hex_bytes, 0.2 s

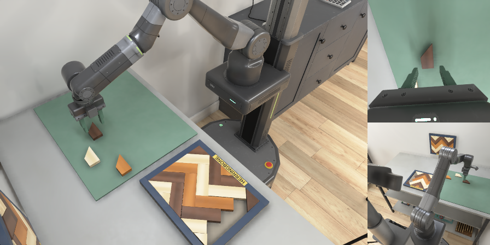R -329 783 693, 1 100 -1, 77 0 64, 55. Base. Camera 855, 0 74 67, 100 0 0

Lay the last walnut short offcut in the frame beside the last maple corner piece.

8977EF85B8008008007F6800800800
